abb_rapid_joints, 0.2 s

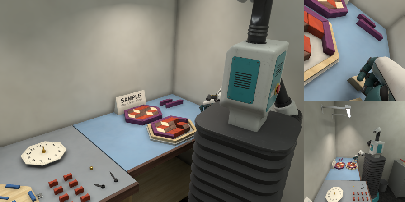R joints -34 12 138 -10 -72 34, 256 -295 59, 0 1 -100, 91 -41 0, 29, tips 16 16 107, 16 78 107, 7 44 74, -10 40 66, -21 39 59. Torso joints 446. Base. Camera -268 973 730, 53 -75 -39, -81 -59 2
MoveAbsJ [-34.1,11.7,138.3,-10.0,-72.3,34.4], vmax, fine, tool0;
g_MoveTo 29.2;
Set_thumb [16.1,16.5,106.7];
Set_index [16.2,77.7,107.2];
Set_middle [6.5,43.7,73.9];
Set_ring [-10.0,40.2,66.0];
Set_little [-21.1,38.7,59.4];
Set_torso [445.7];
Set_base [0.0,0.0,0.0];

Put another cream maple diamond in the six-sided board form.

MoveAbsJ [-34.6,11.5,136.0,-17.2,-75.1,47.4], vmax, fine, tool0;
g_MoveTo 29.3;
Set_thumb [15.5,16.5,106.4];
Set_index [16.2,78.0,107.1];
Set_middle [6.5,43.7,74.0];
Set_ring [-10.0,40.2,65.9];
Set_little [-20.8,38.7,59.3];
Set_base [-0.1,-0.1,0.0];
